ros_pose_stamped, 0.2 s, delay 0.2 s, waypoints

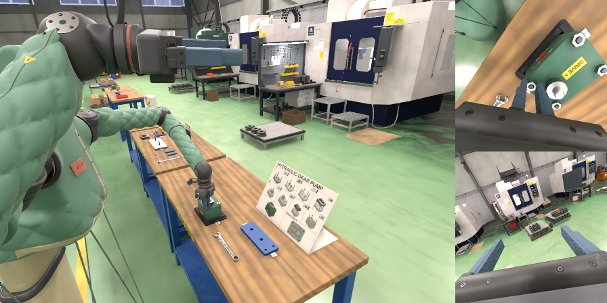R 600 -457 873, 100 3 -7, 2 -99 -11, 110. L 569 285 98, 0 0 -100, 68 74 0, 16. Base. Camera 539 -869 881, 12 91 -38, 99 -16 -5
right_pose: {position: {x: 0.5998, y: -0.4570, z: 0.8727}, orientation: {x: -0.732, y: 0.029, z: -0.679, w: 0.047}}
right_gripper: {position: 0.1100}
left_pose: {position: {x: 0.5686, y: 0.2847, z: 0.0975}, orientation: {x: -0.362, y: -0.932, z: -0.002, w: 0.001}}
left_gripper: {position: 0.0165}
base: {forward: 0.0000, left: 0.0000, turn_left: 0.000}

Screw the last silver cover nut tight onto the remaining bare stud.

right_pose: {position: {x: 0.5995, y: -0.4575, z: 0.8728}, orientation: {x: -0.731, y: 0.029, z: -0.680, w: 0.047}}
left_pose: {position: {x: 0.5682, y: 0.2838, z: 0.0980}, orientation: {x: -0.370, y: -0.929, z: -0.001, w: 0.000}}
left_gripper: {position: 0.0125}
